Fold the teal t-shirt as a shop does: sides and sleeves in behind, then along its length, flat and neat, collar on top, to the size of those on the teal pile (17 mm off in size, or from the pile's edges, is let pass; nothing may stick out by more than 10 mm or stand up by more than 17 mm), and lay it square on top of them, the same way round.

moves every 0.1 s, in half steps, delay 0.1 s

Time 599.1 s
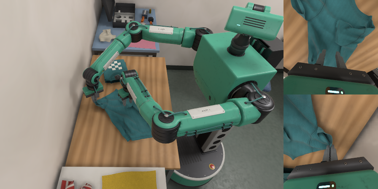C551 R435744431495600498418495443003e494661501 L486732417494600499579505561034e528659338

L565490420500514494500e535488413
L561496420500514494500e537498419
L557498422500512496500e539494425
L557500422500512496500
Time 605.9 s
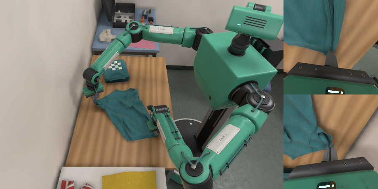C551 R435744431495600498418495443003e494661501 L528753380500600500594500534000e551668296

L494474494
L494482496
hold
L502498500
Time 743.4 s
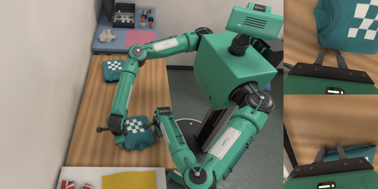C551 R479753367505600502475500597040e499666451 L530753378495600499475500597040e555672293

R494454496 L508458502
R500456494 L506458496
R506460492 L502460490
R512460490 L499462484e514472486
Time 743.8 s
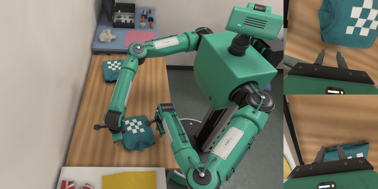C551 R478745365505600502475500597040e499662451 L531744377495600499475500597040e556668292

R520460485 L495462478e517466481
R523464485 L493464476e519476483
R518476491 L495476484e516488485
Le506498494
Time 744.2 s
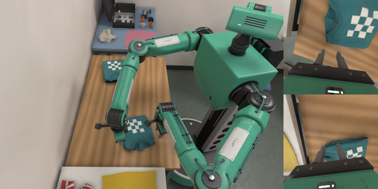C551 R481737362505600502474500597040e500658449 L530737372495600499475500597040e560662288

hold
hold
hold
hold
R509498538496500500503 L477498531496500502503
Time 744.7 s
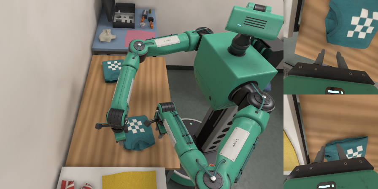C551 R481737362505600502475500597040e500657449 L530737372495600499475500597040e561662287

R517498575494500500504 L452500562494500504504
R513498598494500500500 L443500582492500504500e421502579
R509500596494500500503 L449500582492500504503e429500579
R509500588494500502500 L457500576494502504500e437500580
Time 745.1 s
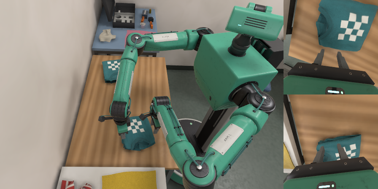C551 R483737372505600499475502597044e495654463 L523737380493600496475502597044e550662298

R505504584494500502500 L463504575494500504500e443504580
R499504582494500500500 L465506575492500504500
R493512582494500498500 L471512577492500502500
R485526581492500498500 L475524579492500500500
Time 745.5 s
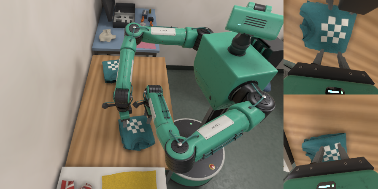C551 R484738392504600494475507597047e493652482 L513738398491599490475507596047e537663315

R481536575492500498500 L483534573492500500500
R488534546 L492534546
R499528516 L499528516
R504522498 L502524498e498510508
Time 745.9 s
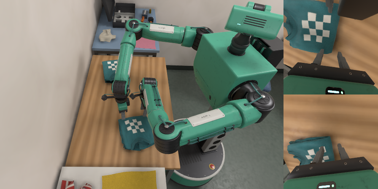C551 R481745407505599489475512596047e494656498 L509744412491598485475512596047e530667332

R504522496500500500500 L504522496
R502522500 L502522500
R500524502 L502522500
R500522500 L502524500
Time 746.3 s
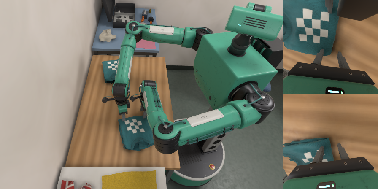C551 R481749406505599489475512596047e493659497 L509749412491599485475512596047e530670333

R502520498 L502520498
R504512498 L502512498
hold
L502500500
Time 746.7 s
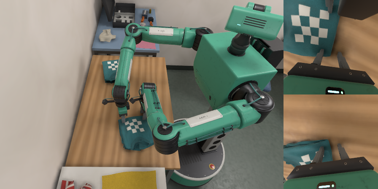C551 R481754406505599489475512596047e493662496 L509754412491599485475512596047e530672333

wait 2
R502500500
R502500500500500500495 L502500498500500500495
R504500496498500500500 L502500496498500500500
R504500494498500500494 L504500494496500498494
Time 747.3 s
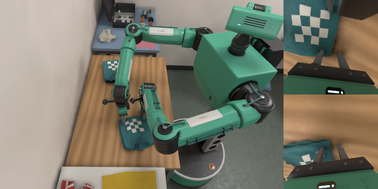C551 R481754406505599488475513596044e493662497 L509754412491599485475512596046e530672333

R504500494496500498500 L504498494496500498500
R504500494496500498495 L504498492496500500495
R504500494496500498500 L504498492494500500500
R504500494496500500495 L504498494494500498495
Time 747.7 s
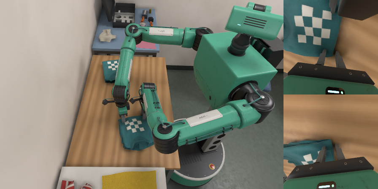C551 R481754405506599485475516596031e493663497 L510754411492598482475515596031e530672334

R504500494496500500500 L502498494496500498500
R504500494496500500495 L502498494496500500495
R504498494 L504498494498500500500
R504498494500500500493 L504496494500500500494
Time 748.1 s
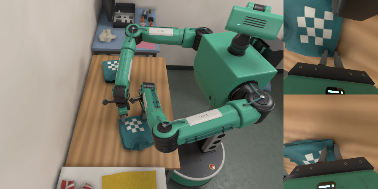C551 R482754404506598482475519595021e494663498 L510754409493597479475519595021e529671335

R504498494 L504496494
R504498494500500500496 L504496494500500500496
R504498494502500500500 L504496494502500500500
R504498496504500500494 L502496494504500500494
